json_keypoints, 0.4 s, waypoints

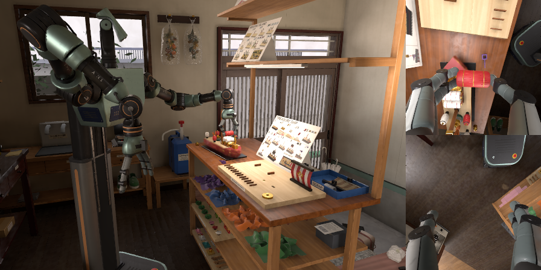R 411 -361 243, 0 0 -100, 0 100 0, 126, tips 0 -75 146, 12 74 147, -12 74 147. L 453 572 193, 4 0 -100, -71 -70 -3, 51, tips 0 34 146, 12 -34 146, -12 -34 146. Base. Camera 920 -1077 593, -35 91 -24, 93 36 -1
{"right": {"points": [410.9, -360.6, 362.8, 410.7, -433.6, 242.7, 410.6, -287.5, 242.9], "thumb": [0.0, -74.9, 145.6], "index": [11.5, 73.6, 146.7], "middle": [-11.5, 73.7, 146.7]}, "left": {"points": [448.2, 572.2, 313.0, 427.8, 546.7, 192.2, 478.3, 596.7, 194.0], "thumb": [0.0, 34.4, 145.5], "index": [11.5, -33.8, 146.4], "middle": [-11.5, -33.8, 146.5]}, "base": [0.0, 0.0, 0.000]}

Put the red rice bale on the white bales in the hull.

{"right": {"points": [411.1, -360.4, 362.8, 410.7, -433.4, 242.8, 410.6, -287.3, 242.9]}, "left": {"points": [416.4, 686.5, 311.7, 398.7, 665.9, 191.4, 437.7, 706.9, 192.0], "thumb": [0.0, 23.5, 143.6], "index": [11.5, -24.7, 145.1], "middle": [-11.5, -24.3, 144.7]}, "base": [0.1, 0.1, 0.000]}
